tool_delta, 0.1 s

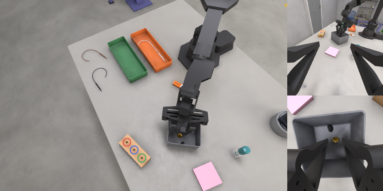R 99 625 171, -2 95 -30, -99 3 16, 29. L 304 510 -99, -68 19 71, 71 -5 70, 66. Camera 689, -6 88 47, 100 7 0

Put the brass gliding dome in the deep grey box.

R510497465501501499499 L500500500500500500500
